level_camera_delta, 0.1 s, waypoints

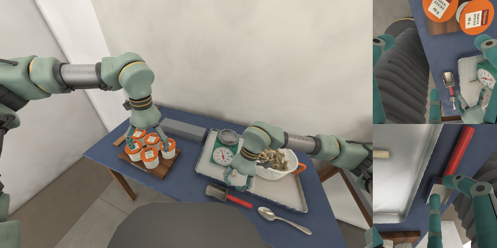R 199 519 235, -15 96 -22, -48 -26 -84, 90, tips 0 -117 122, 18 10 147, -18 11 147. L -127 339 310, 0 100 0, 9 0 100, 119, tips 0 68 147, 59 -33 147, -59 -34 147. Base. Head 0 40. Camera 1369, 0 65 76, 100 0 0

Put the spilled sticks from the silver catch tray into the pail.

R531510572534502477499t500500501i499500500m500499500 L499500501499499500501t500500500i500500500m500500500 B500500500 E500500
